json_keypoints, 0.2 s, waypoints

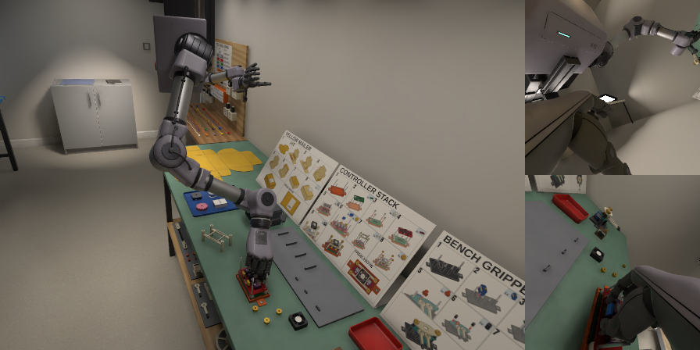R 204 -627 46, -18 -5 -98, -3 -100 6, 12, tips 16 27 125, 22 65 126, 5 43 71, -11 40 64, -27 38 57. L 359 107 497, 74 -64 18, 66 65 -39, 96, tips 15 12 123, 26 -105 124, 5 -106 125, -16 -106 122, -40 -102 103. Base. Camera 7 -1305 727, 24 87 -44, 97 -23 7
{"right": {"points": [226.3, -621.0, 163.8, 204.7, -611.1, 45.1, 203.6, -643.0, 46.9], "thumb": [15.6, 27.3, 124.6], "index": [22.1, 65.3, 125.5], "middle": [5.0, 43.3, 71.2], "ring": [-11.4, 40.4, 63.7], "little": [-27.1, 37.8, 57.1]}, "left": {"points": [269.4, 184.2, 475.2, 396.6, 144.6, 474.6, 320.6, 69.5, 519.7], "thumb": [15.1, 12.0, 123.1], "index": [25.9, -105.5, 124.4], "middle": [5.0, -106.2, 125.3], "ring": [-16.1, -106.3, 121.7], "little": [-39.7, -102.1, 103.2]}, "base": [0.0, 0.0, 0.000]}

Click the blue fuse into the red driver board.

{"right": {"points": [226.0, -621.9, 171.8, 204.3, -613.0, 53.1, 203.3, -643.0, 54.9], "thumb": [15.1, 30.3, 124.6], "index": [22.1, 63.1, 125.5], "middle": [5.0, 43.3, 74.2], "ring": [-11.4, 40.4, 66.6], "little": [-27.2, 37.9, 60.0]}, "left": {"points": [269.5, 184.4, 475.4, 396.8, 144.8, 474.7, 320.8, 69.7, 519.9], "thumb": [15.0, 12.0, 123.1], "index": [25.9, -105.4, 124.4]}, "base": [0.0, 0.1, 0.000]}
